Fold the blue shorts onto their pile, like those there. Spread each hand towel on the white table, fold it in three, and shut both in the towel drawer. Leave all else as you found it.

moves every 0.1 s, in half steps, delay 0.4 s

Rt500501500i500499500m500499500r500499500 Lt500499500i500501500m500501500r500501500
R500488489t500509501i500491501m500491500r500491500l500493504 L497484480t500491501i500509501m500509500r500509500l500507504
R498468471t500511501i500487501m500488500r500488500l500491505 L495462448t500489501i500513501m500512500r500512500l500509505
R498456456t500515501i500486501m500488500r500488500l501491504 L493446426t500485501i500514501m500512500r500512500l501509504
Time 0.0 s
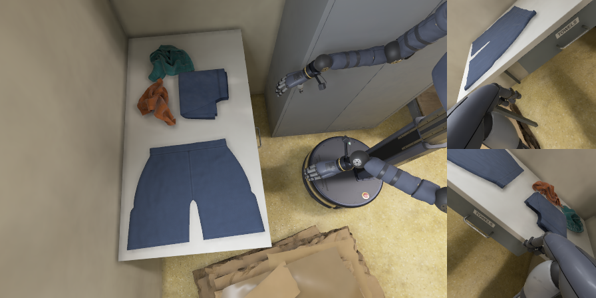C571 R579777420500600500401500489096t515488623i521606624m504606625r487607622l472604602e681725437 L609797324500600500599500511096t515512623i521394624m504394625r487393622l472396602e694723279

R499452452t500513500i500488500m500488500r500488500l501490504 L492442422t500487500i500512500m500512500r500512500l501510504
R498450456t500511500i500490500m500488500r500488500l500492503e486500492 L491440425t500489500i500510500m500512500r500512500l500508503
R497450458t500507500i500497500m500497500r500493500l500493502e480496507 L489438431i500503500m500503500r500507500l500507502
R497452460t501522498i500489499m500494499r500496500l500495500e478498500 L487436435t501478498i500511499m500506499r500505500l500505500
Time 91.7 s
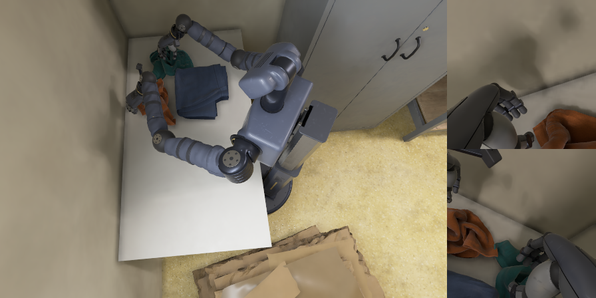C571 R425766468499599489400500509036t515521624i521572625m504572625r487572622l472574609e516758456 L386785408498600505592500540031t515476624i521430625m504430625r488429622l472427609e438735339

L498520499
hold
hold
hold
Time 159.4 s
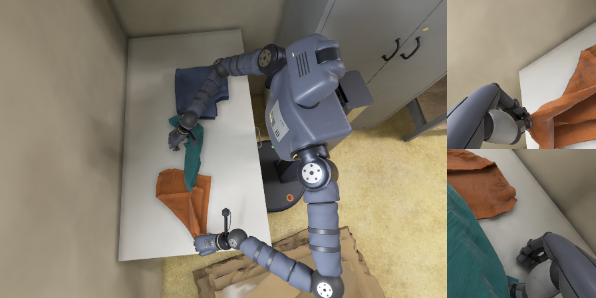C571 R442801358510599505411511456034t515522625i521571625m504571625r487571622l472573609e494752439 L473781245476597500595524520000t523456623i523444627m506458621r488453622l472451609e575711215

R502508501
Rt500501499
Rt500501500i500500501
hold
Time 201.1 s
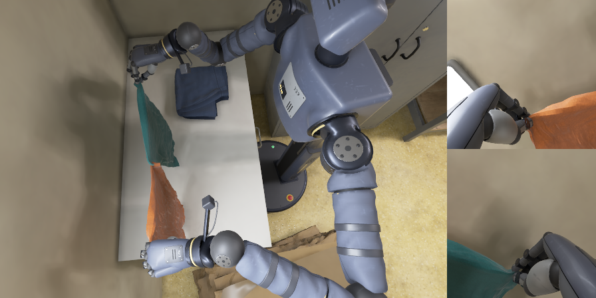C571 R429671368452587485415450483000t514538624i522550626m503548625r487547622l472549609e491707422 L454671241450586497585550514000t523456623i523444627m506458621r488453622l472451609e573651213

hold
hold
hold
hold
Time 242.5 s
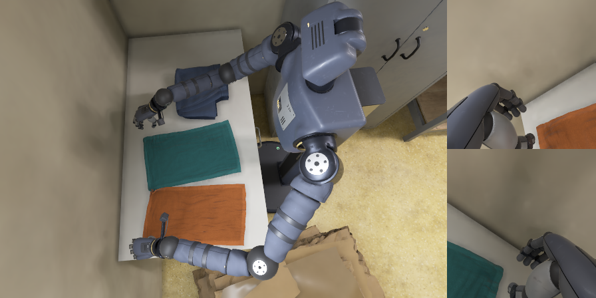C571 R406769371490599490401489488037t515521624i521573625m504573625r488573622l472575609e502737421 L418768243481598507598518511037t515479625i521427625m504427625r488427622l472424609e527704230

Re495494507
Re486482525
Re478470539
Re474462544
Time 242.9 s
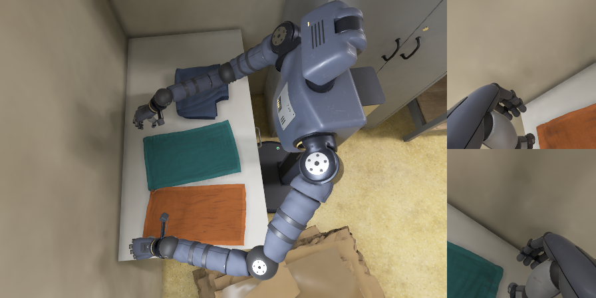C571 R406769371490599490401489488037t515521624i521573625m504573625r488573622l472575609e502737421 L418768243482598507598518511037t515479625i521427625m504427625r488427622l472424609e527704230

Re474460539
Re475458535
Re475456531
Re474456528
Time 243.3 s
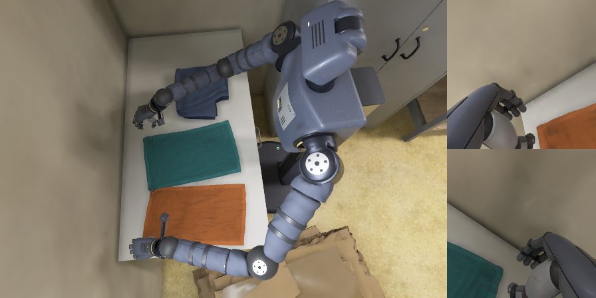C571 R406769371490599490401489488037t515521624i521573625m504573625r488573622l472575609e500733426 L418768243482598507598518511037t515479625i521427625m504427625r488427622l472424609e527704230

Re475454525
Re475452520
Re481462514
R502500501
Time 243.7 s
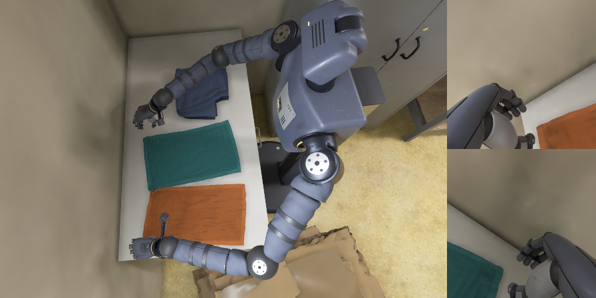C571 R406769371490599490401489488037t515521624i521573625m504573625r488573622l472575609e494724434 L418768243482598507598518511037t515479625i521427625m504427625r488427622l472424609e527703230

hold
hold
R502498501t500499500i500501500r500501500l500501500 L504500506t500501500m500499500r500499500
R518502503501500498500 L521502530501500498500
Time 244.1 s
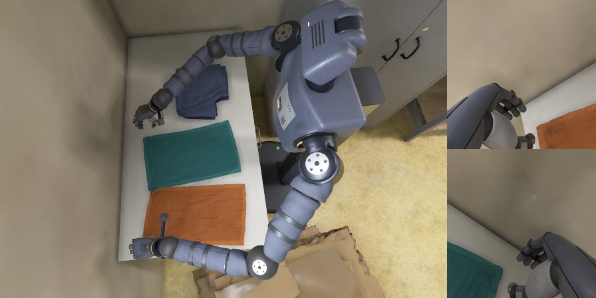C571 R406769371490599490401489488037t515521624i521573625m504573625r488573622l472575609e490715438 L418768243482598507598518511037t515479625i521427625m504427625r488427622l472424609e527704230

R534504507499498497500 L541504555501498496500
R544506509499498497500 L552504570502498494500
R546506509499498497500 L555506573502498494500
R546506508499498497500 L554508571501498496500
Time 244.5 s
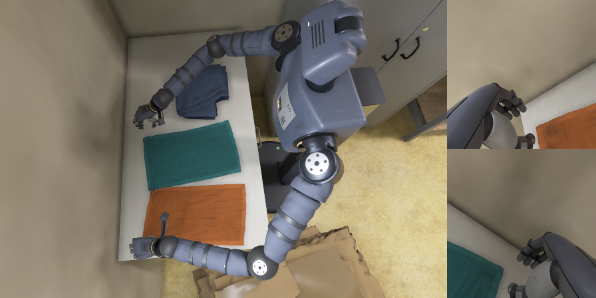C571 R406769371490599490401489488038t515520624i521573625m504573625r488574622l473576609e490715438 L419769245482598507598517511037t515479625i521427625m504427625r488426622l472424609e527704230

R546508508499498497500 L553510568502498494500
R546508508499498497500 L551510567502498494500
R550510509500498496500e519498529 L552508570504498495500
R553510508498498495500 L554510571
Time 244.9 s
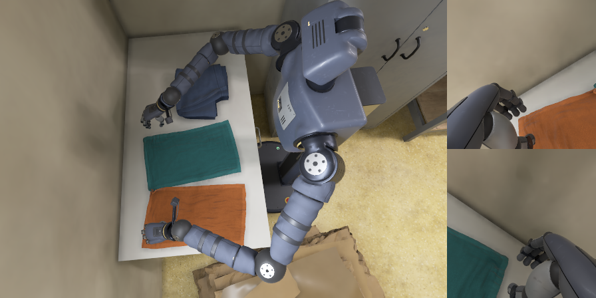C571 R416770373492599489401491487039t515520624i521574625m504573625r488574622l473576609e493716444 L430770259485599508598514513038t515480625i521427625m504426625r488426622l472424609e533706228

R553510508 L553510568502498494500
R553510508499498497500 L553510568502498494500e502514507
R555510509499496497500 L553510566502498494500
R556512509 L555512567
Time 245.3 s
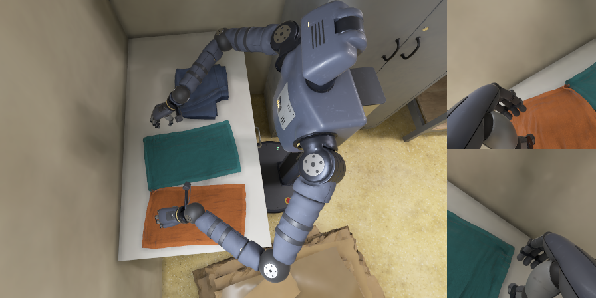C571 R426772374495599489401493486039t515520624i521574625m504573625r488574622l473576609e498717450 L441772274488599509598511515038t515480625i521427625m504426625r488426622l472424609e537710228

R556512509501498498500 L554512569501500496500
R559512508501498498500 L555512567501498496500
R561512509501498498500 L555514567
R563514510499498497500e526496526 L555514567501498498500
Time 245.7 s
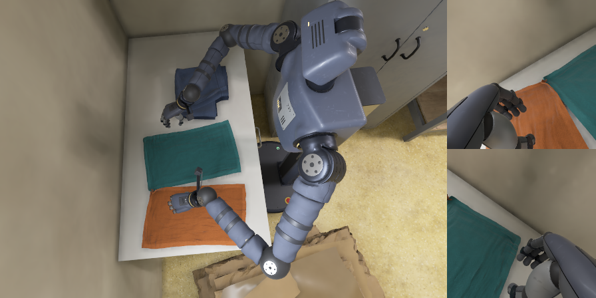C571 R438774376497599487401495484039t515520624i521574625m504573625r488574622l473576609e504718456 L453774288491599511598507517038t515480625i521427625m504426625r488426622l472424609e538714230

R565514511499498497500 L556514565
R567514509 L556514565499498497500e496534533
R568516508501498498500 L558516566e494536536
R569516510 L556516565501498498500
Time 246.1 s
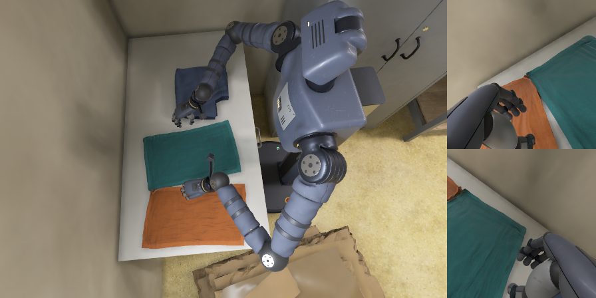C571 R451777378498599488402496483039t515520624i521574625m504573625r488574622l473576609e510719461 L465777303492599511598505518038t515480625i521427625m504426625r488426622l472424609e539721234

R565516511500498500500 L553516562
R541510505500498500500 L532510539501500498500
R514504501 L512504513
hold
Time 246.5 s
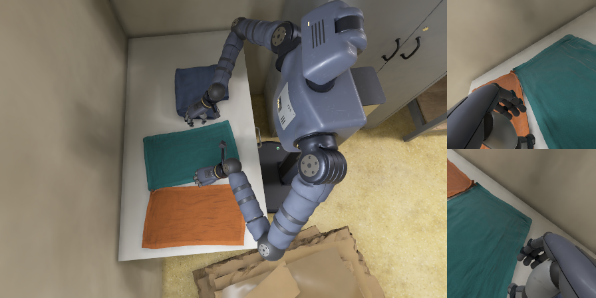C571 R466780380499599487402497481039t515520624i521574625m504573625r488574622l473576609e516719466 L478780317493599511598504519038t515480625i521427625m504426625r488426622l472424609e538728241

hold
hold
hold
R502498501 L502498501
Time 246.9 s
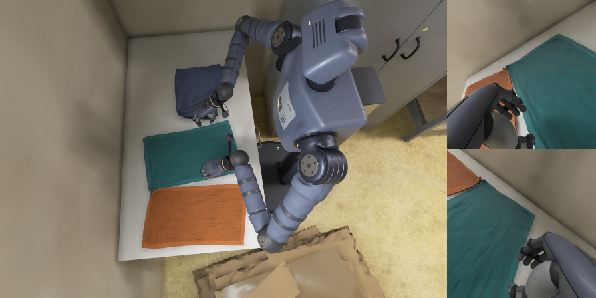C571 R473782381499599487402496481039t515520624i521574625m504573625r488574622l473576609e521719468 L483782324494599511598504520038t515480625i521427625m504426625r488426622l472424609e539734247

hold
hold
R501500498
hold
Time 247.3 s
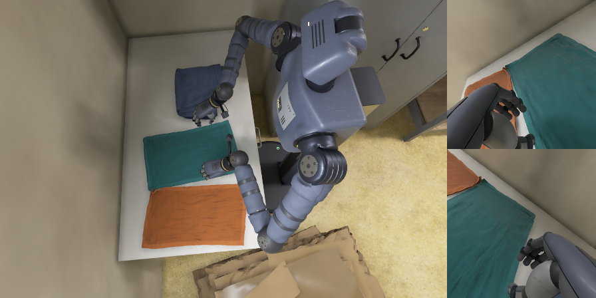C571 R473782381499599487402497481039t515520624i521574625m504573625r488574622l473576609e521719468 L483782324494599511598503520038t515480625i521427625m504426625r488426622l472424609e539734246

hold
R528510505502498501500 L532510513498500499500
R556520509 L561520526496502499500
R567524511504498500500 L571522532496504499500e520524521
R560522511504496500500 L564522528496502500500e516520519
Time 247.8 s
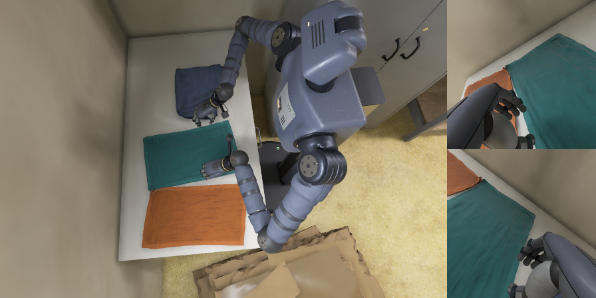C571 R473781381499599487402497481039t515520624i521574625m504573625r488574622l473576609e521719468 L483782324494599511598503520038t515480625i521427625m504426625r488426622l472424609e539734246

R550524509504496501500 L553524523496502500500
R542526508504498501500 L546526520496502499500
R536526508e514504501 L540526514496502499500
R532524506503498499500 L532526511498502499500
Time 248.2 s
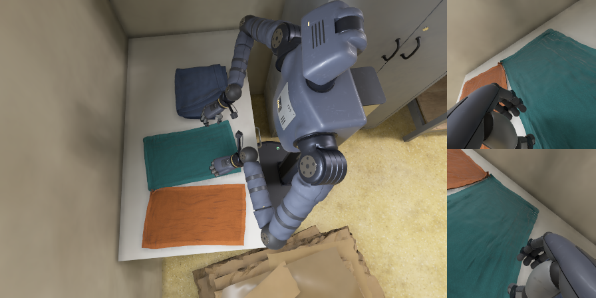C571 R484785383499599490402497479039t515520624i521574625m504573625r488574622l473576609e526720470 L495785328495599509598503518038t515480625i521427625m504426625r488426622l472424609e542738249

R528524507 L529526509
R526526506 L523524507
R520526504 L520526504
R514524503 L514524503
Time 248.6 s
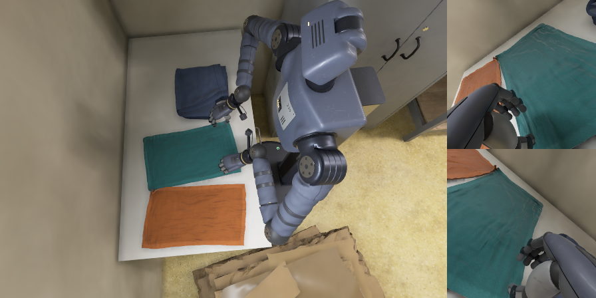C571 R493791384499600492403497477039t515520624i521574625m504573625r488574622l473576609e531721471 L505791332495600506599503517038t515480625i521427625m504426625r488426622l472424609e546742253

R508514501 L508514501
R502504501
hold
hold
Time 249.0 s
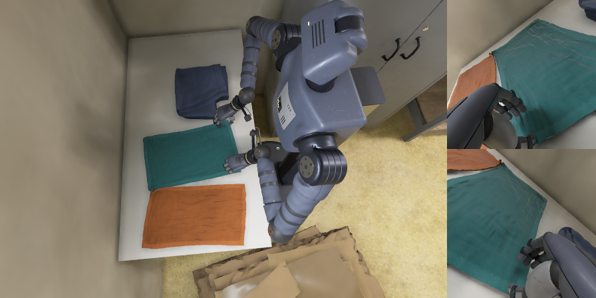C571 R498796385499600492403497477039t515520624i521574625m504573625r488574622l473576609e533722471 L510797333496600506599503516038t515480625i521427625m504426625r488426622l472424609e550743254

R500500500
hold
L498500499
hold
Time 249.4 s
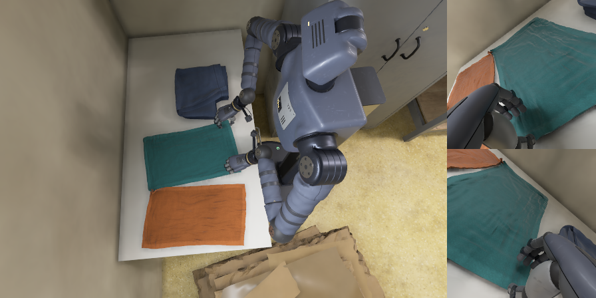C571 R498798386499600492403497476039t515520624i521574625m504573625r488574622l473576609e534723471 L510798333496600506599503516038t515480625i521427625m504426625r488426622l472424609e551744254

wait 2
R498506499 L498508499
R496514499 L497514501
R496516499 L497516501e493500502
R498516499 L496516500501500498500
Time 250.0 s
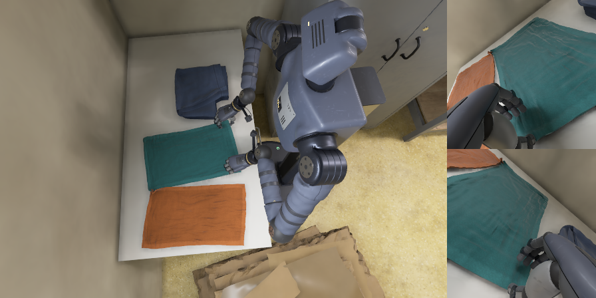C571 R498798386499600492403497476039t515520624i521574625m504573625r488574622l473576609e534723471 L510798333496600506599503516038t515480625i521427625m504426625r488426622l472424609e551744254

R497516501 L496516500
R497514501 L497514501
R498508499 L500508500
Rm500501501
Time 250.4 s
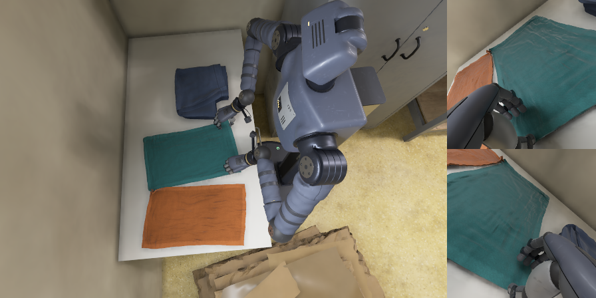C571 R498800385499600492403497476039t515520624i521574625m504573625r488574622l473576609e534724470 L509800333496600506599503516038t515480625i521427625m504426625r488426622l472424609e550744255

Rt500501500 L500506500
hold
Rt500505500i500496500m500497500r500495500l500495500 Lt501496500i500504500m500504500r500505500l500505500
R497504501i500495500m500496500l500494500 L498506499t501495500i500505500l500506500
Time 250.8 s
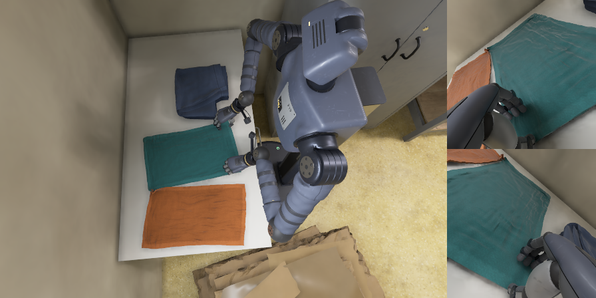C571 R497802385499600492403497476039t515520624i521574625m504573625r488574622l473576609e534725470 L509802334496600507599502516038t515480624i521427625m504426625r488426622l472424609e550744255

R494504500t500505500m500495500r500494500 L496506499i500505500m500505500r500506500
R492504499t500505500i500495500m500496500r500494500l500495500 L494506498t500495500i500505500m500504500r500506500l500505500
R494504500i500495500m500496500r500494500l500495500 L493506497t500495500i500505500m500504500r500506500l500505500
R494504500t500504500i500495500m500496501r500494500l500495500 L493506497i500505500m500504500r500506500l500505500
R492504499t500505500i500495500m500496501r500494500l500496500 L493506497t500495500i500506500m500504501r500506500l500505500
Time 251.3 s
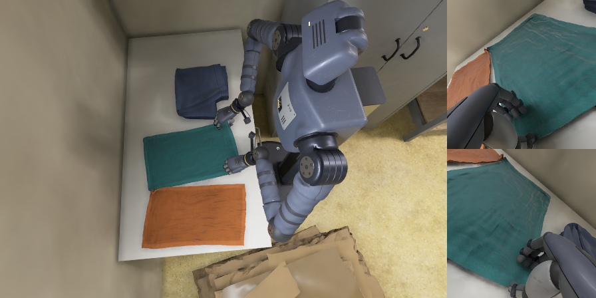C571 R497802385499600492403497476032t515523624i521570625m504570625r488570622l473572609e534725469 L509802334497600507599502516033t515478624i521431625m504429625r488430622l472429609e550744255

R492504499t500505500i500495500m500496501r500494500l500496500 L493506497t500495500i500506500m500504501r500506500l500505500
R494504500t500505500i500495500m500496500r500494500l500496500 L493506497t500494500i500506500m500504501r500506500l500505500
R494504500t500505500i500495500m500496500r500494500l500496500 L493506497t500494500i500506500m500505500r500506499l501505500
R494504500t500505500i500495500m500496500r500494500l500496500 L493506497t500494500i500506500m500505500r500506499l501505500
